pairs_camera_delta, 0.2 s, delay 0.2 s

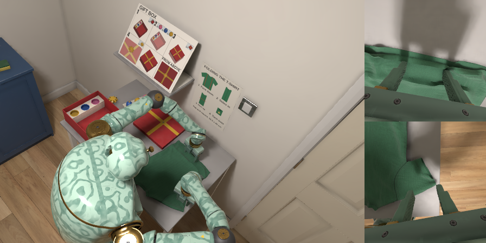R 4 387 1299, -16 62 77, 84 50 -23, 44. L 49 197 1541, -17 63 76, 64 66 -40, 72. Base. Camera 2097, 16 -62 -77

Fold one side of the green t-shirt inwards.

R: position x=+0 y=+0 z=+0 | L: position x=+8 y=-4 z=+6 | base forward=+0 left=+0 turn_left=+0.0
